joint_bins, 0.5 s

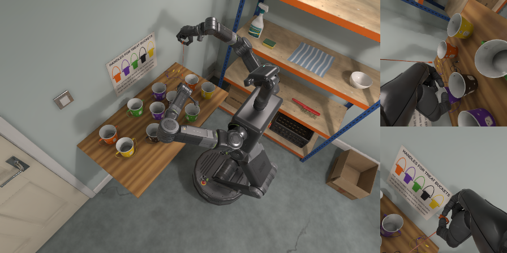R joints 105 29 -61 82 63 -82 34, 601 -111 1281, 30 8 -95, 92 26 31, 0, tips 18 35 107, 19 54 108, 7 45 63, -10 43 56, -22 42 51. L joints 111 38 -108 114 76 -43 -7, 484 54 1024, 47 13 -87, -15 99 7, 4, tips 18 -33 107, 18 -61 108, 6 -43 75, -10 -40 66, -21 -39 60. Torso joints 301. Base. Camera -65 790 2143, 27 -45 -85, -80 -60 7

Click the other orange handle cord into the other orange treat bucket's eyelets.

140 106 126 120 120 116 145 1 128 128 128 128 128 128 128 128 128 128 128 128 128 128 128 116 114 131 142 32 101 187 12 128 128 128 128 128 128 128 128 128 128 128 128 128 128 128 128 128 128 128
